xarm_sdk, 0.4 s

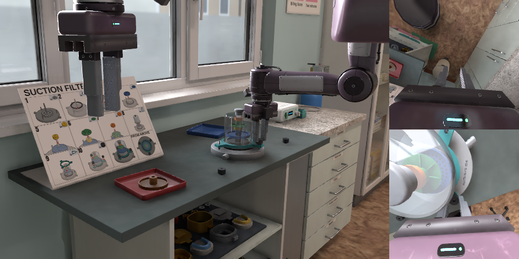R 363 -366 69, 0 0 -100, -62 -78 0, 23. L 401 496 334, 0 0 -100, 0 100 0, 30. Base. Camera 92 948 438, 35 -90 -25, -93 -37 1
right.set_servo_cartesian([363.3, -366.0, 68.9, 180.0, 0.0, -38.6])
right.set_gripper_position(179)
left.set_servo_cartesian([400.7, 496.3, 333.9, -180.0, -0.1, 179.9])
left.set_gripper_position(234)
base.move(0.0, 0.0, 0.0)

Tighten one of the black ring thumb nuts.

right.set_servo_cartesian([362.6, -366.8, 69.8, 179.9, 0.0, -38.1])
right.set_gripper_position(295)
left.set_servo_cartesian([400.1, 496.3, 334.2, -180.0, -0.1, 179.9])
base.move(-0.1, 0.0, 0.0)
